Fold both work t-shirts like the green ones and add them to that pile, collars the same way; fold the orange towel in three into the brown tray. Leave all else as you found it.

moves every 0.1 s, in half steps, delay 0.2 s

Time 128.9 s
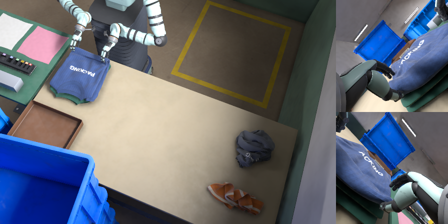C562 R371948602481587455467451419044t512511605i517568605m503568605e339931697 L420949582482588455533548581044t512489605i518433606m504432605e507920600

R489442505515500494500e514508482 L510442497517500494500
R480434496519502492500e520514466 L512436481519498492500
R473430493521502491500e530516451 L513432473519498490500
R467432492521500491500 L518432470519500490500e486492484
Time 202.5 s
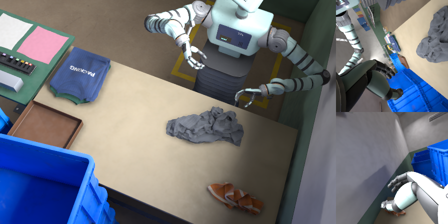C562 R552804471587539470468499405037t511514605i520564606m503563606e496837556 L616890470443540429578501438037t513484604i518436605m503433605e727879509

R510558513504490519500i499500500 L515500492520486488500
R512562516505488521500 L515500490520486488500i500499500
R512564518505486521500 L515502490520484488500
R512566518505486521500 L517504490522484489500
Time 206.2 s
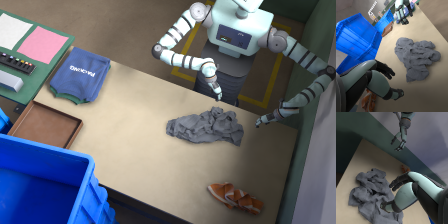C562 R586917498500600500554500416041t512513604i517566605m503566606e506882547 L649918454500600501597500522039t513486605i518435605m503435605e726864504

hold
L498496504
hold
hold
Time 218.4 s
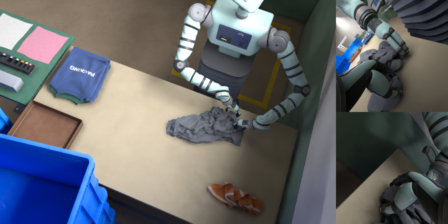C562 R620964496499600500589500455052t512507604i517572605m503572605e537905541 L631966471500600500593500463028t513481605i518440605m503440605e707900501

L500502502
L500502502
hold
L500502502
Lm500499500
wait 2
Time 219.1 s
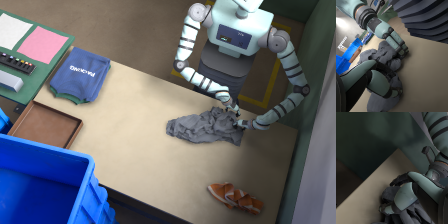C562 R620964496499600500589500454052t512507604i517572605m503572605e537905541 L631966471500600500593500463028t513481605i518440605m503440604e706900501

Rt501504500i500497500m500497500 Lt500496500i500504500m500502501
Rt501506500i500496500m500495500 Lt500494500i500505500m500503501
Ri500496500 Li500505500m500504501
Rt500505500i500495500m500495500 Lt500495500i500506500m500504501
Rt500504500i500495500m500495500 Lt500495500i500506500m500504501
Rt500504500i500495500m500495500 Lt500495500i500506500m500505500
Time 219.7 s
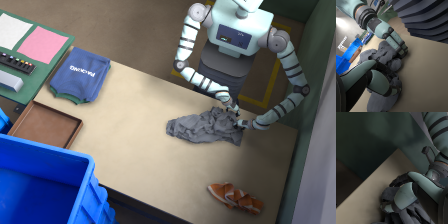C562 R620964496499600500589500454043t513512604i517568605m503567605e537905541 L631966471499600500593500463019t513476605i518444606m503444605e706900501

Rt500504500i500495500m500495500 Lt500495500i500507500m500505500
Rt500504500i500494500m500495500 Lt500494499i500507499m500505500
Rt500504500i500494500m500495500 Lt500494499i500508499m500505500
Rt500504500i500494500m500495500 Lt500494499i500508499m500505500
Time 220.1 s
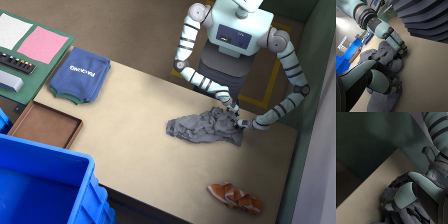C562 R620964496499600500589500454033t513516605i517562606m504561605e537905541 L631966471499600500593500463010t513472605i518450606m503449605e706900501

Rt500504500i500494500m500495500 Li500507499m500505500
Rt500504500i500494500m500495500 Li500508498m500505500
Rt500504500i500494500m500495500 Lt500496499i499505499m500501500
Rt500505500i500494500m500495500 Lt501483495i498511496m500504498
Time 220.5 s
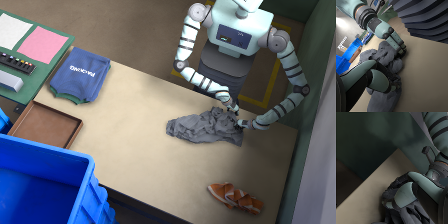C562 R620964496499600500589500455022t513521605i517555606m504556605e537905541 L631966471500600500593500463004t513470605i518455606m503453605e706900501

Rt500505500i500494500m500495500 Lt503472488i497518492m500508496
Rt499505500i500493500m500495500 Lt504467484i497522489m501510495
Rt499505500i500493500m500495500
Rt500505500i500493499m500495500
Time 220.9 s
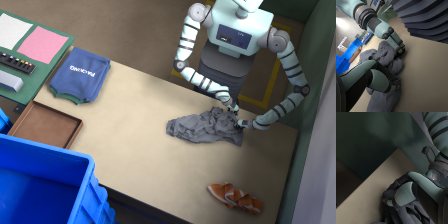C562 R620964496499600500589500455011t513526605i517548606m504550605e537905541 L631966471500600500593500463001t512470605i518457606m503454605e706900501

Rt500506500i500493498m500494500
Rt500507499m500494499
Rt500508499m500494499
Rt500505499i500497499m500498499
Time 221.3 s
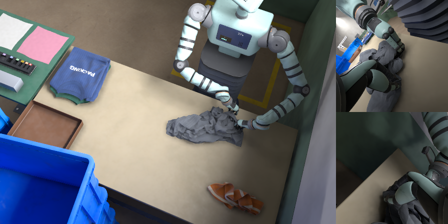C562 R620964496499600500589500455002t513528605i518542605m503545606e537905541 L631966470500600500593500463001t513469605i518457606m505455605e706900501

Rt501517494i499490496m500494497
Rt503528488i498482492m501491495
Rt504534483i497478488m501488493
Lt504468483
hold
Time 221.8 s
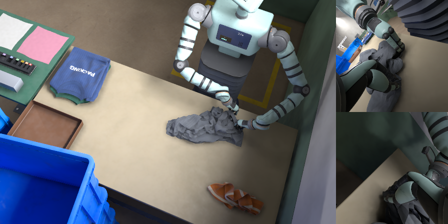C562 R620964496499600500589500455000t513529606i518541605m504543606e537905541 L631966470500600500593500463001t513469605i519457606m505455605e706900501

hold
hold
Lt504468484
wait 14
R498488502 L498492502
R494478501 L494482499
R492470501500500498500 L493474495500502500500
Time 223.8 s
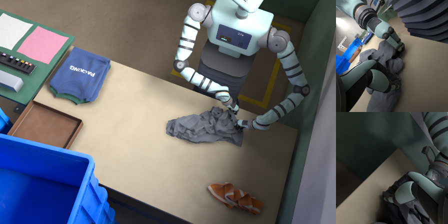C562 R620963496499600500589500455000t513530606i518541605m505543606e537905541 L631966470500600500593500463001t513469605i519457606m505455605e706900501

R492464501 L489466493
R488456501 L485456492
R486450500 L485450490
R486444500e481478494 L483444488m499510495
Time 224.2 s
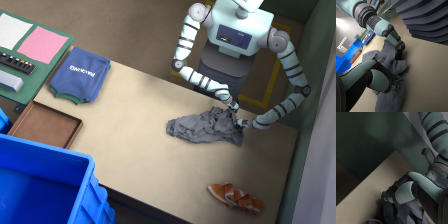C562 R618957496500600500589500455000t513530605i518541605m505543606e534902540 L629960469500600500593500462001t513469605i519457606m505455605e706898499

R484440498 L480440485
R482438498 L476438483
R482438498 L474436483498500502500
R480440498498500502500 L474438483494500501500
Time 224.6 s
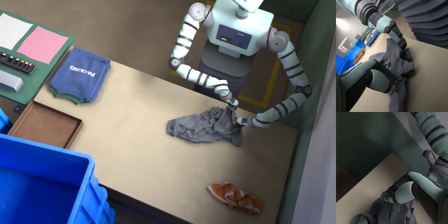C562 R615945495500600500589500455000t513530605i518541605m505543606e530897538 L625948465500600500593500462001t513469605i519457606m503455605e705893495

R480440498496500501500 L472438482494500503500
R482440496496500501500 L472438482494498503500
R482440496496500503500 L470438482492498503500
R480442496496500503500 L470438482492500503500
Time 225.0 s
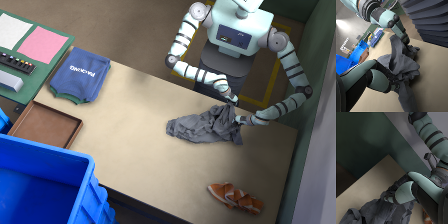C562 R611932494499600498589499454000t513530605i518541605m505543606e525889536 L619935461498600496593500462000t513469605i519457606m502455605e702887490

R478442495496500501500 L468440482494500503500
R478442495496500501500 L468440482494498503500
R479444493496500503500 L466440482492498503500
R481444494496500501500 L466442480492500503500
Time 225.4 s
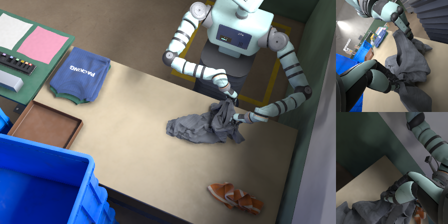C562 R606918492497600494589500454000t513530605i518541605m505543606e520878534 L611921455496599490593500464000t513469605i519457606m502455605e697880484

R481444494496500501500 L466442480494500503500
R479446493494500503500 L464442479494498503500
R479448493 L462444479492498503500
R479448493496500501500 L462446479492500503500
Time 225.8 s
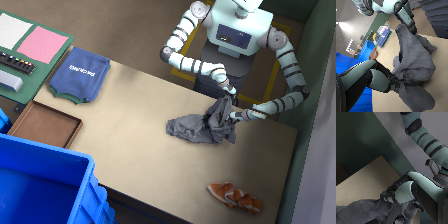C562 R602908490496599491589500454000t513530605i518541605m505543606e517871534 L605910450494599486593500464000t513469605i519457606m502455605e692876481

R479450493496500503500 L462446481492500503500
R481458494496500503500 L466452484494498503500
R485462494 L470458484494498503500
R486468496498500502500 L473464487
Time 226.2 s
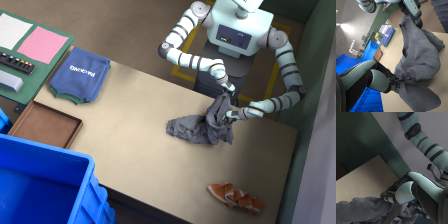C562 R598897487494599487589500454000t513530605i518541605m505543606e514863534 L597899445493598480593500465000t513469605i519457606m502455605e684871477

R488474497496500501500 L477470489496500501500
R490478499 L481476492496500501500
R492482499 L487482494496498501500
L492488499
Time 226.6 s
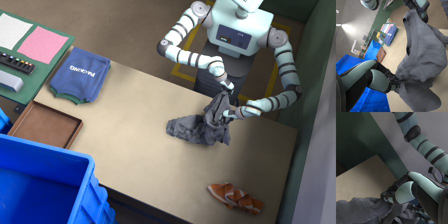C562 R595891486493599485589500455000t513530605i518541605m505543606e513859535 L591892441491597477594500465000t513469605i519457606m502455605e677867475

R500494502
hold
hold
hold
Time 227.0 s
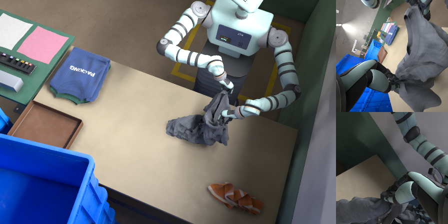C562 R594890485493599485589500455000t513530605i518541605m505543606e512857535 L589890440491597476594500466000t513469605i519457606m502455605e675866475

hold
hold
hold
hold
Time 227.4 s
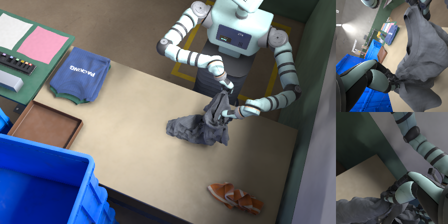C562 R594890485493599485589500454000t513530605i518541605m505543606e512857535 L589890440491597476594500466000t513469605i519457606m502455605e676866475

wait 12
R500494504 L500492504
R500484504e502484502 L500482504e494488501
R500468504e501462506 L501468504e493474505
R500454504e503446508 L501454504e491462507
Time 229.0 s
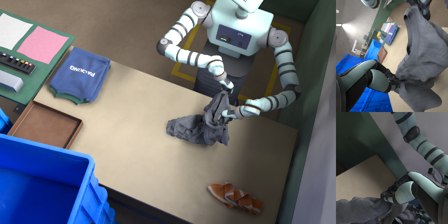C562 R594890485493599485589500454000t513530605i518541605m505543606e512857535 L589890440491597476594500466000t513469605i519457606m502455605e676866475

R501446504e503438508 L501446504e489456507
R501444504e503438506 L500442504e489452505
R500456504e503452506 L498454504e489460505
R498460502e501458506 L498460502e491462505
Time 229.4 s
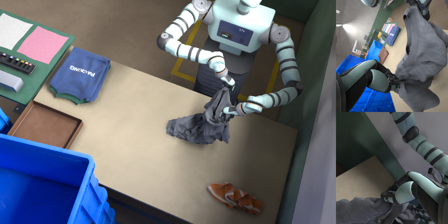C562 R594880486493599485589500454000t513530605i518541605m505543606e513846537 L590881441491597476594500466000t513469605i519457606m502455605e675858476

R498456500e503454504 L500458500e493460505
R500456502e503452504 L500456502e493460505
R501456504e501454504 L500456504e494458503
R500458504e502456502 L500458504e494462503
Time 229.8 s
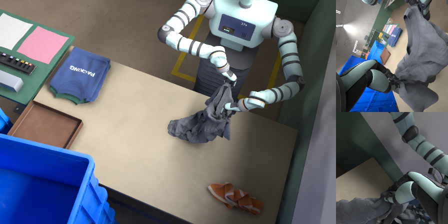C562 R594871485493599485589500454000t513530605i518541605m505543606e513834538 L590871440491597476594500466000t513469605i519457606m502455605e674848477

R500462504e502460502 L500462504e492466503
R500470502e502464502 L500468502e494470503
R500482502e502476500 L500482502e496482503
R500494502e498492502
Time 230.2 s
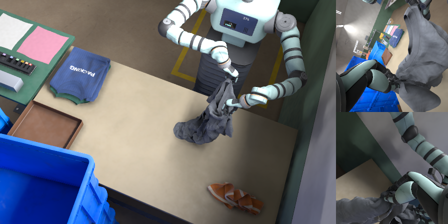C562 R594862486493599485589500454000t513530605i518541605m505543606e514824539 L589862441491597476594500466000t513469605i519457606m502455605e673840478

hold
hold
hold
hold
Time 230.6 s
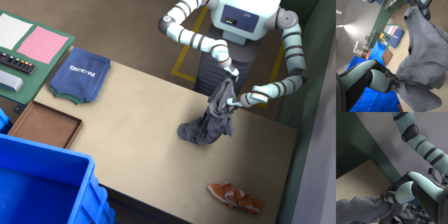C562 R594860485493599485589500454000t513530605i518541605m505543606e514821539 L589861440491597476594500466000t513469605i519457606m502455605e673837479

L501494504
hold
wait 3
R500488502498500502500 L496486501498502500500
R500478502494500503500 L492476499494502501500
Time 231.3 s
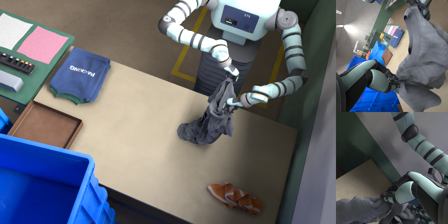C562 R594860485493599485589500454000t513530605i518541605m505543606e514820539 L590861440491597476594500466000t513469605i519457606m502455605e673837479

R498470502492498503500 L490468497489500505500
R498462500491498505500 L489462495487500504500
R498454498489498505500 L485454492487502504500
R498448498487498506500 L483448490485502506500
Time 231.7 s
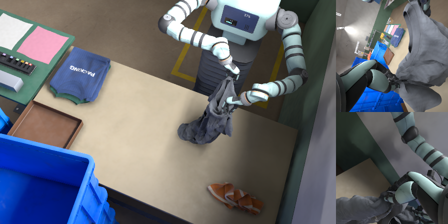C562 R594855485490597480590500455000t513530605i518542605m505543606e514817539 L587855439489595469594500465000t513469605i519457606m502455605e672835478

R499444496485498508500 L481442488481502508500
R499438496485498508500 L479436487479502509500
R499436496485498508500 L479436487479500509500
R499436496483498508500 L479434487479500507500
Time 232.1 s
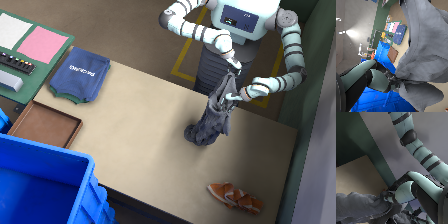C562 R593845483486595471590500457000t513530605i518542605m505543606e514811539 L584845435484590459593500463000t513469605i519457606m502455605e669831478

R499436496483498508500 L481434488479502507500
R496434498483498508500 L481436488479502507500
R496434498483498508500 L481436488479502507500
R498436498485498506500 L483434490481500510500
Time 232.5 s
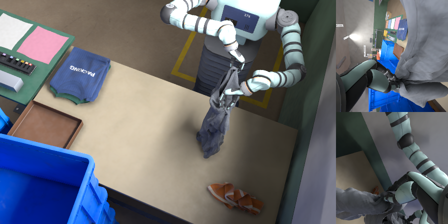C562 R593831481481589459591500458000t513530605i518542605m505543606e516803541 L579831431478581446593500462000t513469605i519457606m502455605e665826477

R498436498485498506500 L483434488481500510500
R498434498483498508500 L483434488481500508500
R498434498483498508500 L483434490481500506500
R496434498483498508500 L483434490481500508500
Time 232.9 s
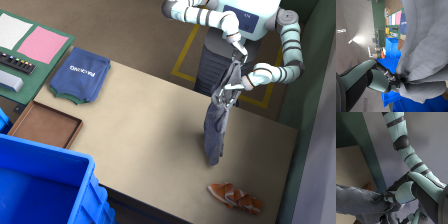C562 R592817479477583449592500460000t513530605i518542605m505543606e517796542 L575817427473571435592500462000t513469605i519457606m502455605e661821478

R496434498483498506500 L485434490481500508500
R498434498483498506500 L485436490483500508500
R498438498485498506500 L487438490483500508500
R498444498485498506500 L489444491483500506500
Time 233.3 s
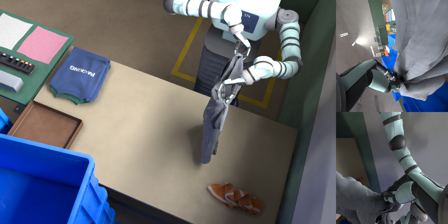C562 R591801477474573437592500461000t513530605i518542605m505543606e520788545 L571801423469559425592500462000t513469605i519457606m502455605e655813479

R498452500487500504500 L491452493487498506500
R500460500489500505500 L493460495489498505500
R500468500492500503500 L494468497492500503500
R502474502494500501500 L496474500494500503500
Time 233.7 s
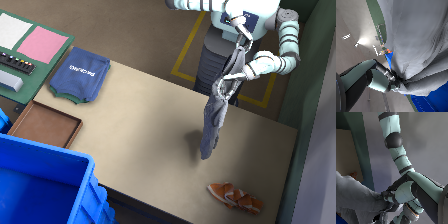C562 R591791476472567431592500462000t513530605i518542605m505543606e521785546 L569791421467551420593500462000t513469605i519457606m502455605e652809480

R500484504496500501500 L500486502496500501500
R500494504
L501496504
hold
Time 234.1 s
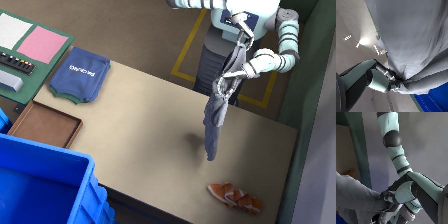C562 R591787476471564429593500462000t513530605i518542605m505543606e522783546 L568787420467547418592500462000t513469605i519457606m502455605e650806481

hold
hold
R501498504
L501496506
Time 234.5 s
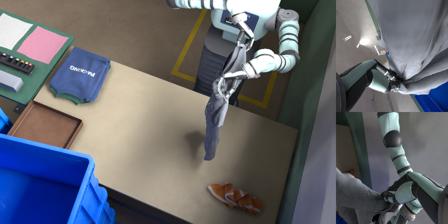C562 R591787476471564429593500462000t513530605i518542605m505543606e522783546 L568787420467547418592500462000t513469605i519457606m502455605e650806481

hold
R501496504
hold
hold
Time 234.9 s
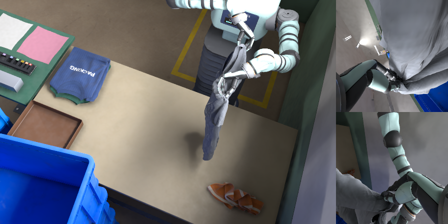C562 R591787476471564429593500462000t513530605i518542605m505543606e522783546 L568787420467547418593500462000t513469605i519457606m502455605e650806481

hold
hold
hold
hold
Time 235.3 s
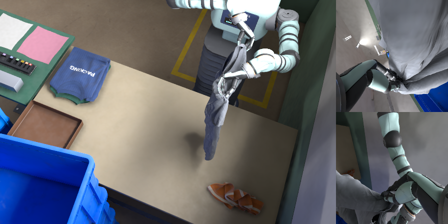C562 R591787476471564429593500462000t513530605i518542605m505543606e522783546 L568787420467547418593500462000t513469605i519457606m502455605e650806481

hold
hold
hold
hold
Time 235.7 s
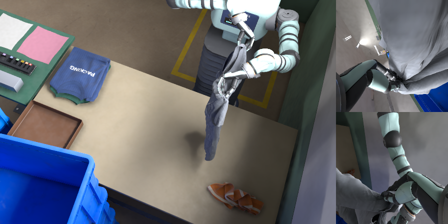C562 R591787476471564429593500462000t513530605i518542605m505543606e522783546 L568787420467547418592500462000t513469605i519457606m502455605e650806481

hold
hold
hold
hold
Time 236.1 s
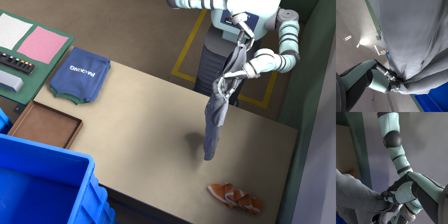C562 R591787476471564429593500462000t513530605i518542605m505543606e522783546 L568787420467547418592500462000t513469605i519457606m502455605e650806481

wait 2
R501498506 L500498502
R503500508502498500500 L498500498
R503500510 L499500496
R503500512 L497500496
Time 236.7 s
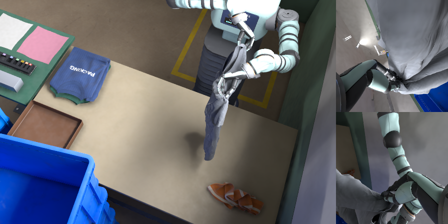C562 R591787476471564429593500462000t513530605i518542605m505543606e522783546 L568787420467547418592500462000t513469605i519457606m502455605e650806481

R503502512 L497500496
R503502512 L497500494
R503500510 L497502496
R503500510 L498502498498498502500
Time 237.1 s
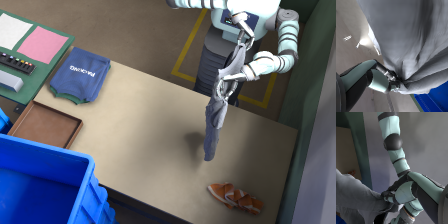C562 R591788478471564429593500463000t513530605i518542605m505543606e521783547 L567788418467547418592500462000t513469605i519457606m502455605e649806482

hold
L502496502500500500500
R502496502
hold
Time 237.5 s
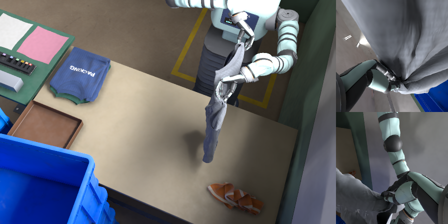C562 R592789479471564429593500463000t513530605i518542605m505543606e521783547 L566789416467547418593500462000t513469605i519457606m502455605e647806482

hold
hold
hold
hold
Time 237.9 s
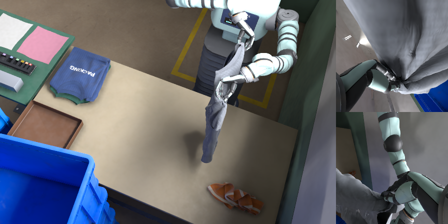C562 R592789479471564429593500463000t513530605i518542605m505543606e521783547 L566789416467547418593500462000t513469605i519457606m502455605e647806482

hold
hold
hold
hold
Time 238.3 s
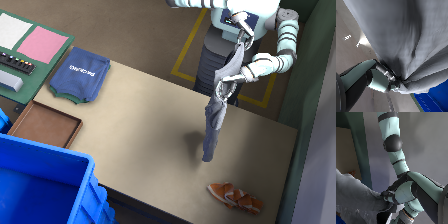C562 R592789479471564429593500463000t513530605i518542605m505543606e521783547 L566789416467547418593500462000t513469605i519457606m502455605e647806482

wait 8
R514496498 L516496498
R529496492 L531496492
R544498487 L542498487
R550498486 L548498486
R552500484 L553500482
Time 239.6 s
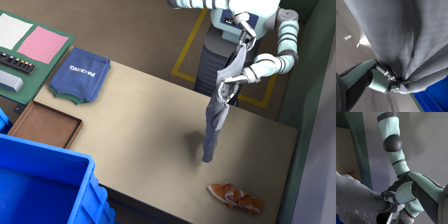C562 R595789477471565429593500463000t513530605i518542605m505543606e526782544 L570789415467547418593500462000t513469605i519457606m502455605e651807481

R553500482 L552500484
R551500482 L552500484
R548502484 L548502484
R544506487498500498500 L542506487
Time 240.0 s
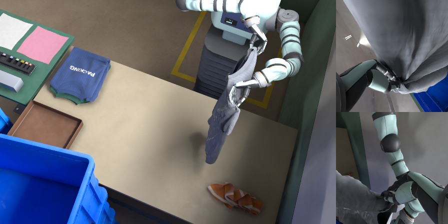C562 R606789473471565429593501463000t513530605i518542605m505543606e534781541 L580789411467547418593500462000t513469605i519457606m502455605e656808480

R535508490 L536508488
R521510495 L523510495
R508516501 L510518501
R493536507 L491538507
